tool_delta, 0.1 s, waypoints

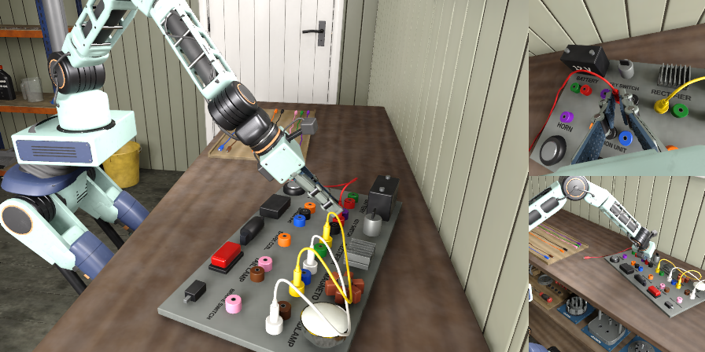R 135 385 730, 68 73 6, 4 4 -100, 10. Base. Camera 446, 0 40 91, 100 0 0

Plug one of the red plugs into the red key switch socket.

R484498513501497500490 B500500500
